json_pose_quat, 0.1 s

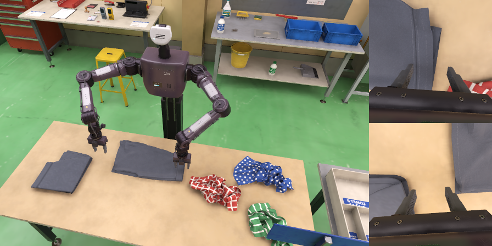R 504 -345 911, 9 0 -100, 1 100 0, 59. L 480 198 845, 0 0 -100, -8 100 0, 70. Base. Camera 1396 371 2217, -69 -12 -72, -19 98 1
{"right": {"position": [0.504, -0.345, 0.911], "rotation": [0.043, 0.003, 0.999, -0.001], "gripper": 0.059}, "left": {"position": [0.480, 0.198, 0.845], "rotation": [0.000, 0.041, -0.999, 0.001], "gripper": 0.070}, "base": [0.000, 0.000, 0.000]}

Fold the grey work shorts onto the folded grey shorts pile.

{"right": {"position": [0.504, -0.344, 0.911]}, "left": {"position": [0.480, 0.196, 0.843], "rotation": [0.001, 0.041, -0.999, 0.005]}}
